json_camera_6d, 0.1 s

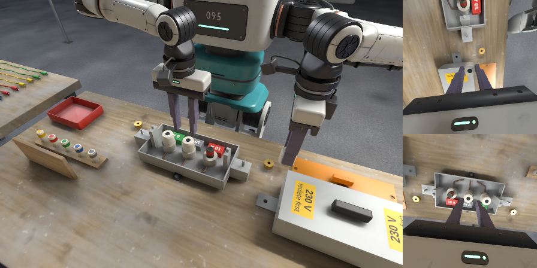R -43 -19 606, 1 73 69, -91 -27 30, 37. L 202 44 514, 2 73 68, 37 -64 67, 34. Base. Camera 521, -2 -73 -68
{"right": {"position": [-0.043, -0.019, 0.606], "rotation": [-0.406, 0.631, -0.661, -0.914, -0.269, 0.304], "gripper": 0.037}, "left": {"position": [0.202, 0.044, 0.514], "rotation": [-0.929, -0.238, 0.284, 0.370, -0.640, 0.673], "gripper": 0.034}, "base": [0.000, 0.000, 0.000]}

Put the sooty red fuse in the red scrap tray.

{"right": {"position": [0.004, -0.003, 0.591], "rotation": [-0.405, 0.628, -0.665, -0.914, -0.262, 0.309], "gripper": 0.037}, "left": {"position": [0.206, 0.046, 0.512], "rotation": [-0.929, -0.234, 0.286, 0.369, -0.640, 0.674], "gripper": 0.024}, "base": [0.000, 0.000, 0.000]}
